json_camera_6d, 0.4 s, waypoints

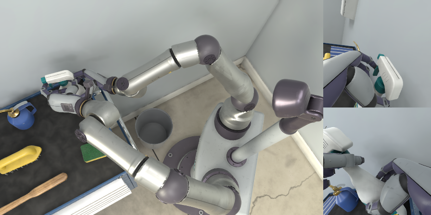R -337 -63 1162, -84 51 21, -45 -85 26, 50, tips 16 13 137, 25 79 138, 6 79 138, -14 78 134. L -352 -82 1063, -31 -58 76, 95 -28 17, 41, tips 17 -7 136, 26 -94 138, 6 -35 96, -11 -30 86. Camera 1200, 5 -32 -95
{"right": {"position": [-0.337, -0.063, 1.162], "rotation": [-0.313, -0.125, -0.942, -0.452, -0.852, 0.263], "gripper": 0.050, "thumb": [0.016, 0.013, 0.137], "index": [0.025, 0.079, 0.138], "middle": [0.006, 0.079, 0.138], "ring": [-0.014, 0.078, 0.134]}, "left": {"position": [-0.352, -0.082, 1.063], "rotation": [-0.110, -0.766, -0.633, 0.946, -0.277, 0.171], "gripper": 0.041, "thumb": [0.017, -0.007, 0.136], "index": [0.026, -0.094, 0.138], "middle": [0.006, -0.035, 0.096], "ring": [-0.011, -0.030, 0.086]}}

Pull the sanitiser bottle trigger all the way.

{"right": {"position": [-0.337, -0.063, 1.162], "rotation": [-0.314, -0.125, -0.941, -0.453, -0.852, 0.264], "gripper": 0.035, "thumb": [0.016, 0.030, 0.135], "index": [0.025, 0.070, 0.136], "middle": [0.005, 0.074, 0.136], "ring": [-0.014, 0.075, 0.133]}, "left": {"position": [-0.349, -0.076, 1.057], "rotation": [-0.110, -0.766, -0.633, 0.946, -0.277, 0.170], "gripper": 0.045, "thumb": [0.016, -0.004, 0.137], "index": [0.026, -0.099, 0.138], "middle": [0.005, -0.036, 0.098], "ring": [-0.011, -0.031, 0.088]}}
